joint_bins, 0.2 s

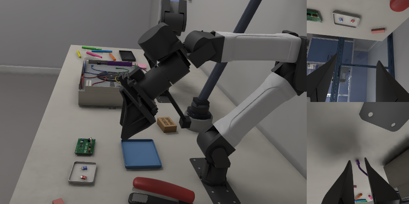R joints -101 -32 148 49 73 -43, 51 -462 32, 24 -31 -92, 82 57 2, 26. L joints 1 -41 134 40 90 -6, 303 302 154, 74 -1 -68, 8 99 8, 75. Camera 403 918 489, -23 -89 -39, -97 20 10

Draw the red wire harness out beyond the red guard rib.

128 128 128 129 128 128 87 128 129 128 128 128 128 255
